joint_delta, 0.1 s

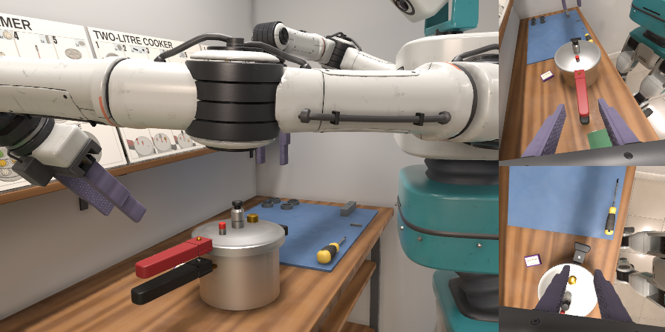R joints 117 38 -98 110 113 -92 -7, 396 -143 270, 0 0 -100, -98 22 0, 44. L joints 93 36 -87 41 -48 105 -98, 546 233 250, -25 -66 -71, -93 36 0, 60. Torso joints 372. Base. Camera 194 789 412, 26 -95 -16, -97 -26 -3

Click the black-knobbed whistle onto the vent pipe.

done
